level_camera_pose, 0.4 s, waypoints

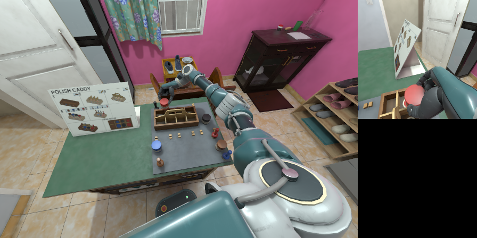R -90 541 514, -27 81 -53, -91 -3 42, 31, tips 15 15 124, 15 78 125, 6 44 63, -10 43 56, -22 42 51. Base. Head -22 55. Camera 701, 0 82 57, 100 0 0
R478635378473581447409497542031t500500500i500500500m500500500r500500500l500500500 B500500500 E500500

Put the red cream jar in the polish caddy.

R469639372482581444404498528016t501514498i501487498 E501500
